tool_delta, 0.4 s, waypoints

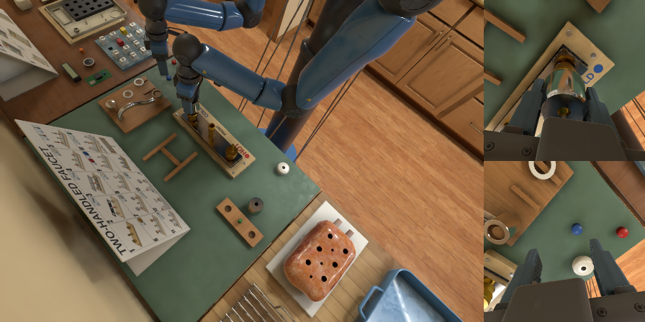R -185 721 684, 0 100 0, -13 0 99, 62. L -74 711 518, 0 100 0, 29 0 96, 50. Base. Camera 1702, 12 91 40, 99 -13 0

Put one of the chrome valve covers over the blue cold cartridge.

R500500500 L499500548500500500490 B500500500
